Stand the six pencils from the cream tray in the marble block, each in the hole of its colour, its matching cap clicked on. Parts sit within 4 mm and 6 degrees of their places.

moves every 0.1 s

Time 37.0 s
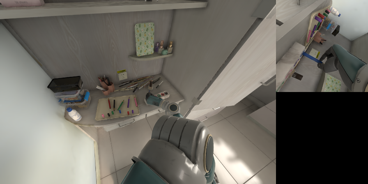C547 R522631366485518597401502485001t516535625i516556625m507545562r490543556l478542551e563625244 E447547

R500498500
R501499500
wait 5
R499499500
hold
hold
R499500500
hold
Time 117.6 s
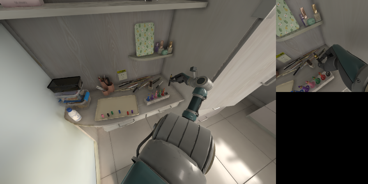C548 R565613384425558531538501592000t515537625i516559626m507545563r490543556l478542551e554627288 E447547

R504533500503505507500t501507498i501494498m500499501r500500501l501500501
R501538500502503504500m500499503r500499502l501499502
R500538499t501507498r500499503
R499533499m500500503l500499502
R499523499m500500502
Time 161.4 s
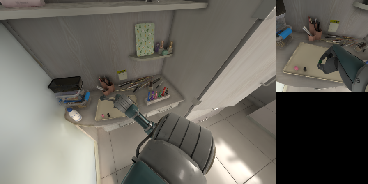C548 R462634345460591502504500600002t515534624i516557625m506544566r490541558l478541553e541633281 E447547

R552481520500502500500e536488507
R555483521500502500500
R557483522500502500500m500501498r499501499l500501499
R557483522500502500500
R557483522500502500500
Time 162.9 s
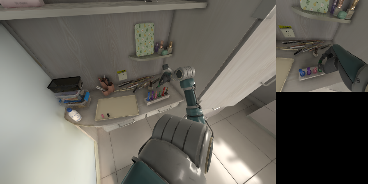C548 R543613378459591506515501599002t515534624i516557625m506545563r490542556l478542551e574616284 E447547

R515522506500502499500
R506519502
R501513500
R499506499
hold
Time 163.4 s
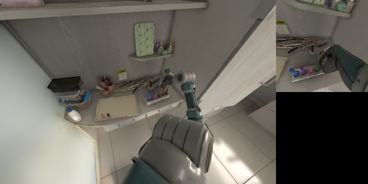C548 R548621379460592506516501599002t515534624i516557625m506545563r490542556l478542551e573618281 E447547

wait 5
R499500500
hold
R499499500
hold
hold
R499500499t502513496i502488496r500501500
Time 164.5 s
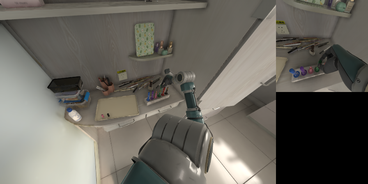C548 R548621379460592506516501599002t515534624i516557625m506545563r490542556l478542551e573618281 E447547

R499501499501500500500t503522492i504479492m500500501l501499501
R499502499501500499500t503528488i505474487
R499504500i505473487
R500505500t504528488i506472486l500500499
R500506499t504528488m500500499
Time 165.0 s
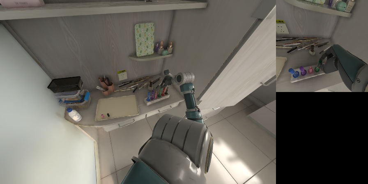C548 R547622380461592507516500599001t515535624i517556625m506545564r490543557l478541552e572619280 E447547

R499505499
R499505499
R499505500
R499505499
R499505499
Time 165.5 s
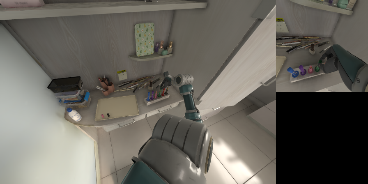C548 R547625380461592507516500599001t515535624i516556625m506545563r490543556l478541551e571619279 E447547

R500505499
R500505499
R499505499
R499506499
R499506500
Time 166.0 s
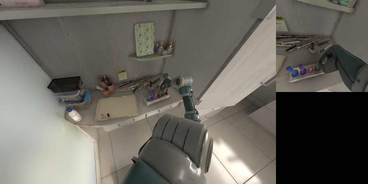C548 R548628380461592507516500599001t515535624i516556625m506545563r490543556l478541551e571620278 E447547

R499505500
R499504499
R500504499
R500504499
hold
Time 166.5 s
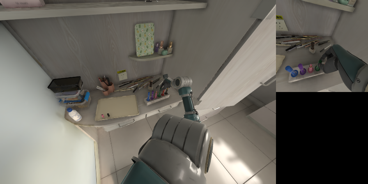C547 R548630380461592507516499599001t515535624i516556625m506545563r490543556l478541551e571621278 E447547

R499500500500500500500
hold
hold
hold
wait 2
R499501498500501500500t502519493i503482492
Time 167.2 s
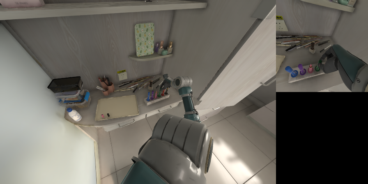C548 R548629380461592507516499599001t515535624i516556625m506545563r490543556l478541551e570621278 E447547

Rt501505499i501496499
Rt500499500i500501500
Rt500499500i500501500
Rt500498500i500501500
Rt500498500i500502500
R499499499t500493500i499508500m500500502r500499502l500499501
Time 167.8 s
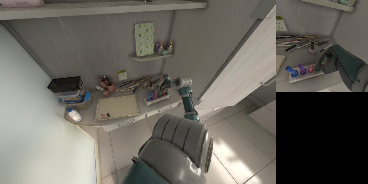C548 R548629380461592508517499598005t515532624i516559626m506545563r490543556l478541551e570621277 E447547

R500497499t500492500i499510499m500497504r500498504l501498505
R501489499t500495500i499507500m500500505r500499503l500499504
R503480499500499500500t500499500m500500504r500499507
R504470498m500500507l501499504
R504465497i500499500l501499504
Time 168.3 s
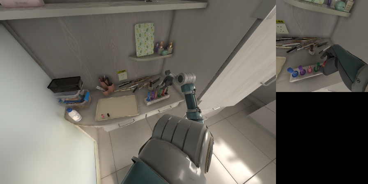C548 R549620379461592507516499599015t515526624i515568626m507543571r490541564l478539557e572619280 E447547

R496470494m500500505r500500502l501499504
R487480491500501500500
R474492486500501501500
R463503482500501501500
R452511478500502502500
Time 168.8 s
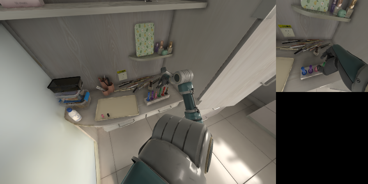C548 R538615373460591508518499598015t515526624i515568626m507544574r490541566l479539559e572619280 E447547

R447515476500502502500
R444517475500502502500
R444517475500501502500
R444516474500501502500
R444516474500502502500
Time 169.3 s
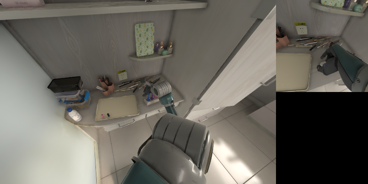C548 R509623360457590510522500598014t515526624i515568626m507544574r490541566l479539559e561627273 E447547

R444516474500502502500
R444516475501501502500
R444516475501501502500e481508491
R444517474500502503500e487505497
R446517474e490503503
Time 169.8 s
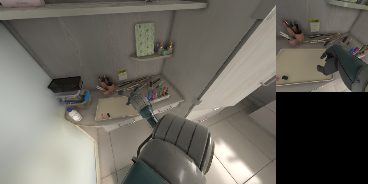C548 R480632348454588512525500597014t515526624i515568626m507544574r490541566l479539559e549633268 E447547

R446517474500501502500e487504507
R447516475501501502500e485503509
R450517477501501503500e485503512
R456518480500501503500e484503507
R464520485500501502500e486502506
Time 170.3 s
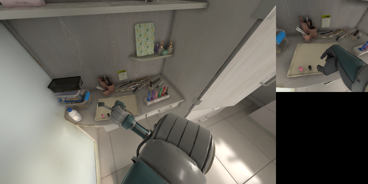C548 R455641337451586514528500596014t515526624i515568626m507544574r490541566l479539559e541635272 E447547

R473517489e492500508
R483512492500500501500e496500506
R492505495500500501500e498501502
hold
R500499499
hold
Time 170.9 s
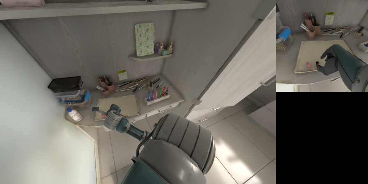C548 R448645335450585515528500596014t515526624i515568626m507544574r490541566l479539559e538635274 E447547

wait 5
R501500498
hold
hold
hold
R499501500
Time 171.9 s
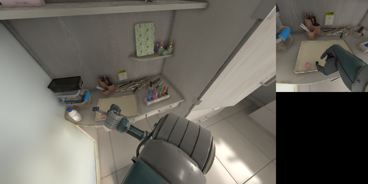C548 R448646335450585515528500596014t515526624i515568626m507544574r490541566l479539559e538635274 E447547

R498504501501500501500
R496509501
R495513501
R494514501
R494512500t500502500i500497500
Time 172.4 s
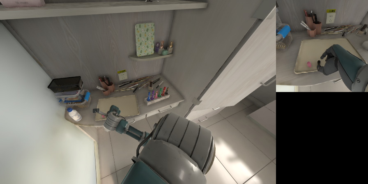C548 R446651336449585515528500596014t515526624i515568626m507544574r490541566l479539559e537636273 E447547

R496509499t500504500i500494500
R498505500
R499502500t500504500i501494500
Rt500503500i501494500
Rt500503500i501494500
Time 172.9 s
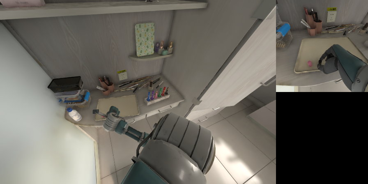C548 R445653336449585515528500596005t515532624i516559626m507544574r490541566l479539559e537636273 E447547

Rt499503500i500494500
Rt499499500i500496500
Rt500504499i501495498
Rt501509497i501491496m500500497r500500497l500501498
Rt502512497i502491496l501500497
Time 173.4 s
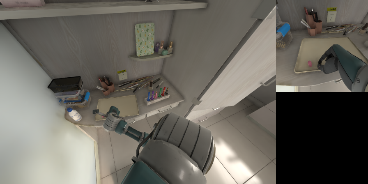C548 R445653336449585515528500596003t515532624i516556625m507544573r490541565l479539559e536636273 E447547

R501499499m500500497r500500497l501501497
R501494499i502490497m500500497r500500497l501501497
R500487499m500500497
R500475499m500500497r500500497l500500498e494499508
R500466499m500500497r500501497l500500498e491499512
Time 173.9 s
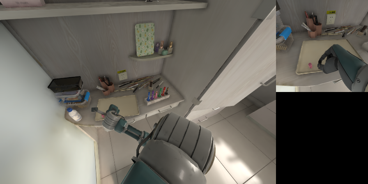C548 R445646336449585515528500596002t515533624i517556626m507544568r490541560l479540554e535636274 E447547

R502461500e489499513
R506462501m500500497r500501497l500501498e489499512
R514467504500501500500e497498511
R523474508500502500500m500500497r500501498l500501498e507497510
R535482514500502500500e520495508
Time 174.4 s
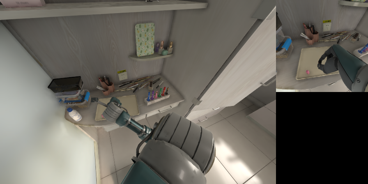C548 R451631338449585516529500596002t515533624i517556626m507544564r490542557l478541552e533635280 E447547

R545487518500503500500e531493505
R553489521500503500500m500501499r500501499
R556489523500504500500
R557489523500504499500
R557489523500504499500e539486496
